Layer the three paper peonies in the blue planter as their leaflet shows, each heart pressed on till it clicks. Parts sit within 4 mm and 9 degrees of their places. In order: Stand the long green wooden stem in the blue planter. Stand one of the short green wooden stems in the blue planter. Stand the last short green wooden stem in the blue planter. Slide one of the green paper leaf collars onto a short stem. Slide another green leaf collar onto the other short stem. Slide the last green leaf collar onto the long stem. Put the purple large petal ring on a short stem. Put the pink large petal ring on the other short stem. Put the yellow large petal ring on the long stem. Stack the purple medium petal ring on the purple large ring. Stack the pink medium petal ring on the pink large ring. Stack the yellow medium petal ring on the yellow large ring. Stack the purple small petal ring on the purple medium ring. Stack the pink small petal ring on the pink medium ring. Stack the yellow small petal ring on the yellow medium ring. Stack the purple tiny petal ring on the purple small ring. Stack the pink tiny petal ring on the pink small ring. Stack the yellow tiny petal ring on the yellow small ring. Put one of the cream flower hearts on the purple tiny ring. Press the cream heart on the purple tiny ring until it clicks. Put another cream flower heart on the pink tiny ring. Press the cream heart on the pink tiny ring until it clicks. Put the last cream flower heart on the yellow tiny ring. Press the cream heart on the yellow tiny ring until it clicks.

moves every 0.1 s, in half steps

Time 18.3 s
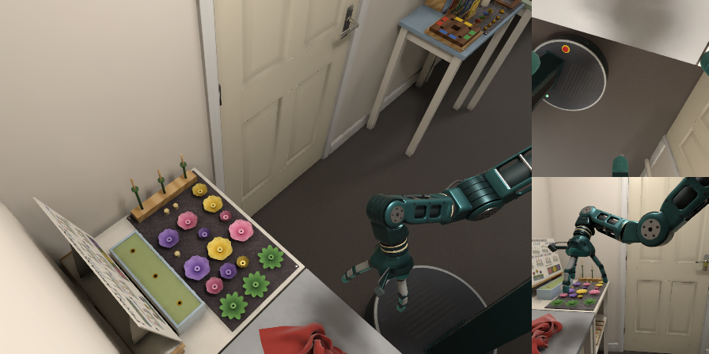C555 R586752348500600500448500585148t500416653i573542653m427542653e639708382

hold
R488500510499498506500t500506500i495497500m505497500
R469498527499494516500t500512500i490494500m510494500
R451496548498488526500t500511500i490494500m510494500
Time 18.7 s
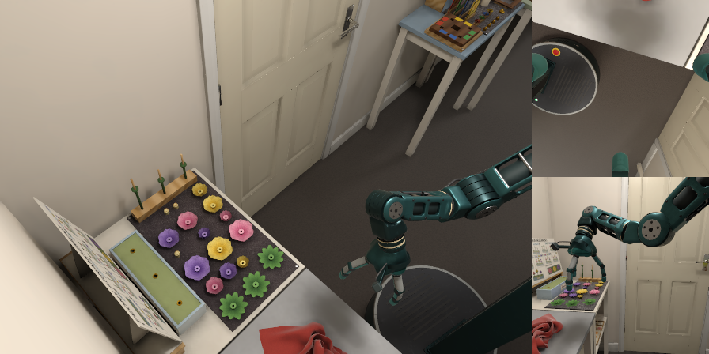C555 R582752352492600499445496584134t500425653i565538653m435538653e639708383

R436492564498482534500t500509500i491495500m509495500
R430488573501480539500t500506500i491495500m509495500
R430484577503478539500t500505500i491495500m509495500
R433480582505476539500t500505500i491495500m509495500
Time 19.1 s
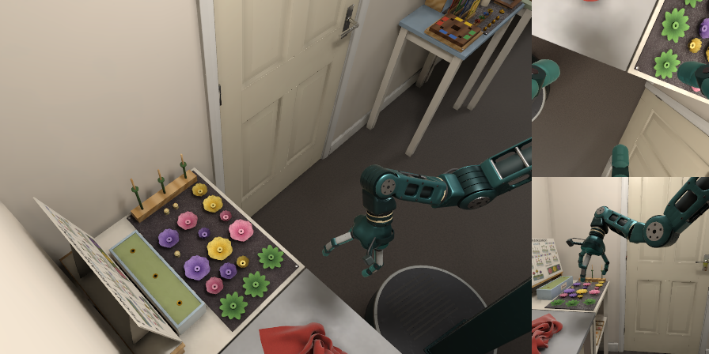C555 R567749367466594497436480574112t500433653i554531653m446531653e638709390

R439476585509474540500t500507500i491495500m509495500
R446474588513472541500t500508500i490494500m510494500
R450470589515470541500t500508500i490494500m510494500
R458466592519468540500t500508500i490494500m510494500
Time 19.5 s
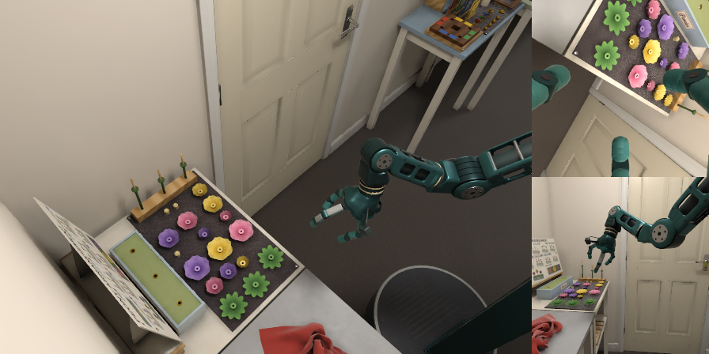C555 R556744384443582495432457560091t500442653i544526653m456526653e639710398

R465464595524466537500t500508500i490494500m510494500
R475464597526462535500t500508500i489494500m511494500
R483464599531458534500t500509500i489494500m511494500
R495466599535456530500t500512500i489493500m511493500
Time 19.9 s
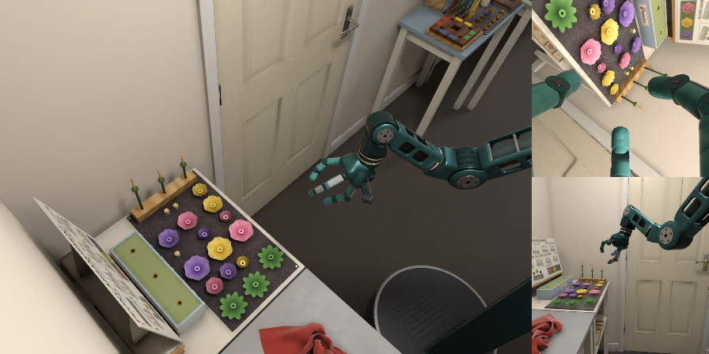C555 R549735407424565490435428525061t500454653i530518653m470517653e641711407

R506468596540454525500t500512500i489493500m511493500
R518472593543454520500t500513499i495497499m505497499
R529478588544454516500t500513499i495497499m505497499
R540484584545452508500t500513500
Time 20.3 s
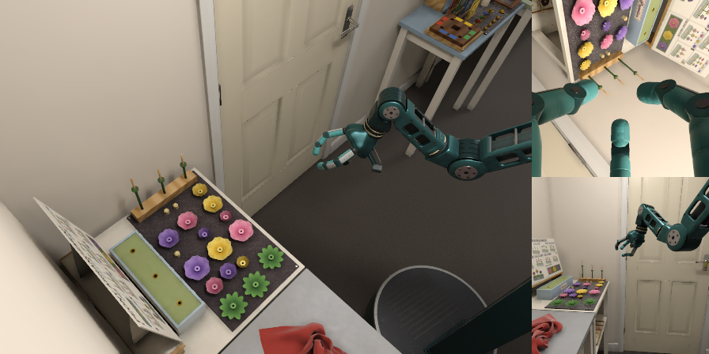C555 R553729424421558483443419486040t500468652i523513652m477513652e644712415

R549490582546452502500t500503499i493496498m507496498
R557494579545454498500t500510496i482490492m518490492
R566498576544454491500t500501500i500500501m500500501
R572502575545456487500t500509498i495497497m506497497
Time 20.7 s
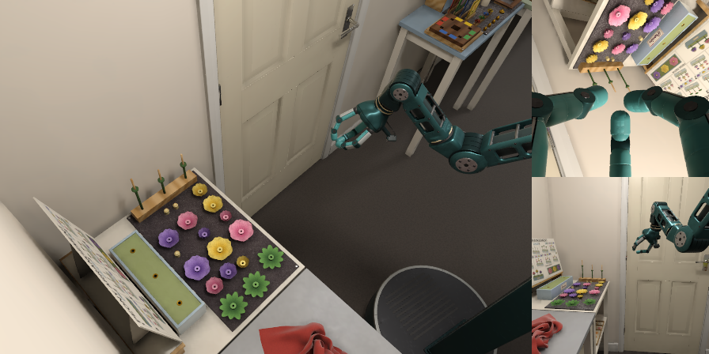C555 R567728443431568476457434438019t500477651i513508650m487508650e648713421

R577504572544456483500t500497502i509505504m491505504
R582506567540458479500t500499501
R582504563537462474500t500497502
R585504559533466471500
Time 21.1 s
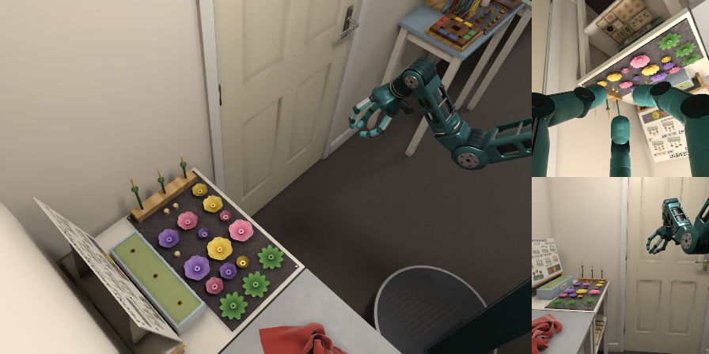C555 R583729456447582479469458414028t500477652i519511652m481511652e652715425

R587502558532466469500
R590502556528468468500
R590498552526468466500
R593496551525470464500
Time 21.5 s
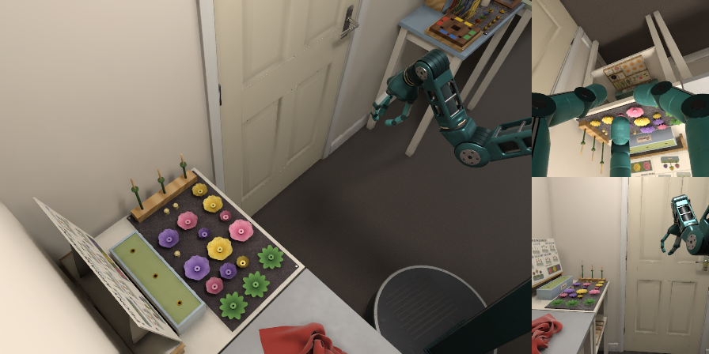C555 R602730468471595488484483403029t500477652i520511652m480511652e656716428

R593492547523472463500
R583490539518476465500
R568490532513482470500
R543492520509488481500
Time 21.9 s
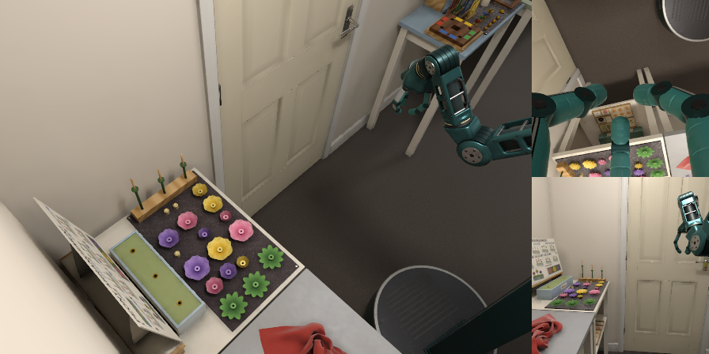C555 R622728478498600499500499400029t500477652i520511652m480511652e659716430

hold
hold
hold
hold
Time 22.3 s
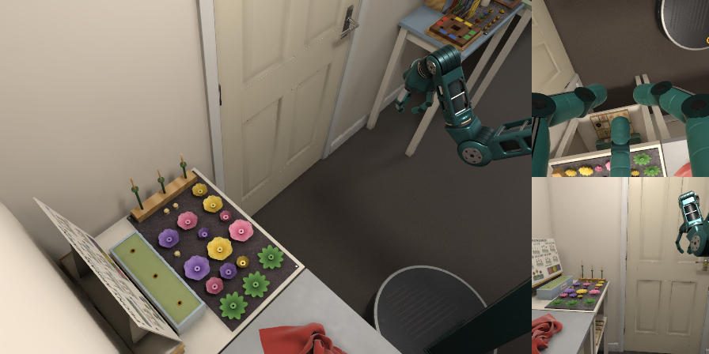C555 R623728478500600500502500400029t500477652i520511652m480511652e659717430

R500500500
B504500497
B516500489
B531499478
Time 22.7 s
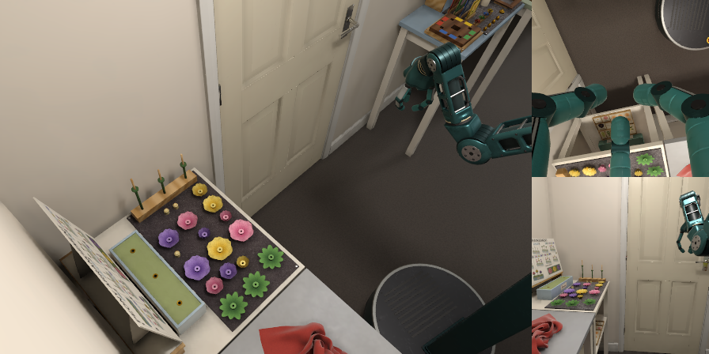C555 R623727482499600501500501400029t500477652i520511652m480511652e658717433

R496504510498500498500 B545499469
B554498463
R496506513 B558498460
B557498460
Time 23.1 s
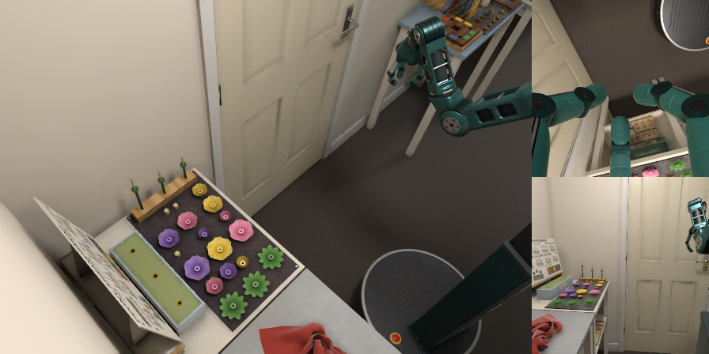C555 R623728513501600500489500401029t500477652i520511652m480511652e654716456

B551498466
B540499472
B526499483
hold
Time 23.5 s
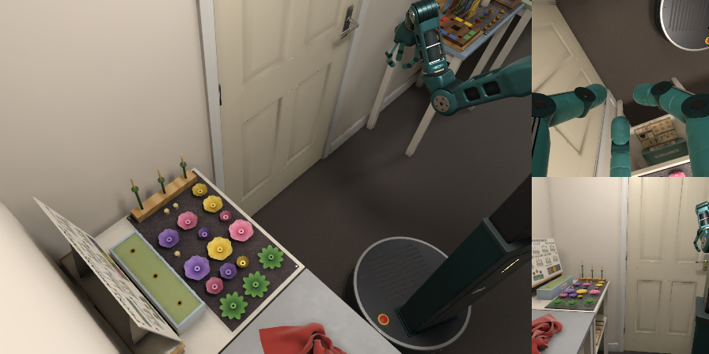C555 R626728532500600499482499402029t500477652i520511652m480511652e652716476

R500496490 B504500504
B506500512
B512500520
B516500527
